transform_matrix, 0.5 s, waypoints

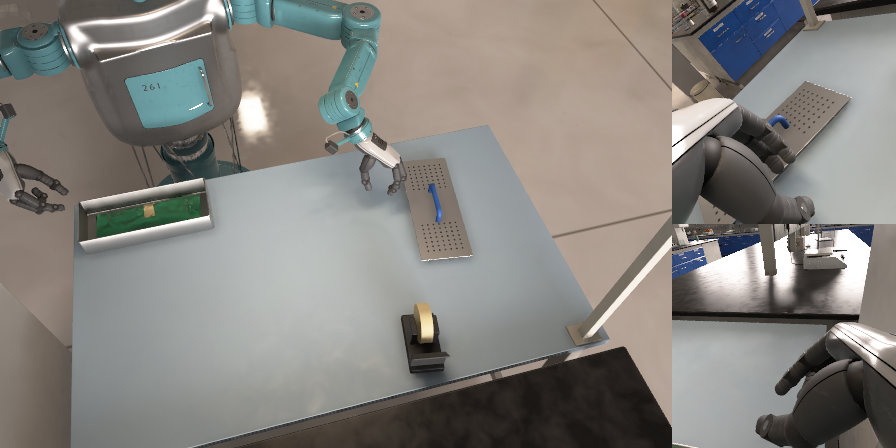R 478 -290 1021, 20 68 -70, 96 -28 0, 14, tips 15 27 125, 15 67 125, 7 44 74. L 635 368 912, 17 -11 -98, -55 -84 0, 36, tips 15 -22 124, 21 -72 125, 4 -73 126. Base. Camera 1350 -39 1935, -53 22 -82, 39 92 -1
right matrix: 0.199 0.959 0.203 0.478 0.676 -0.284 0.680 -0.290 0.709 0.002 -0.705 1.021; gripper: 0.014; thumb: 0.015 0.027 0.125; index: 0.015 0.067 0.125; middle: 0.007 0.044 0.074
left matrix: 0.818 -0.549 0.172 0.635 -0.537 -0.836 -0.113 0.368 0.206 0.000 -0.979 0.912; gripper: 0.036; thumb: 0.015 -0.022 0.124; index: 0.021 -0.072 0.125; middle: 0.004 -0.073 0.126
base: 0.000 0.000 0.000

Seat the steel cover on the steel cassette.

right matrix: 0.199 0.959 0.202 0.478 0.676 -0.284 0.680 -0.290 0.709 0.002 -0.705 1.021; gripper: 0.013; thumb: 0.015 0.026 0.125; middle: 0.006 0.044 0.074
left matrix: 0.925 -0.291 0.244 0.682 -0.280 -0.957 -0.080 0.497 0.257 0.006 -0.966 0.895; thumb: 0.015 -0.021 0.124; index: 0.021 -0.072 0.126; middle: 0.004 -0.072 0.125
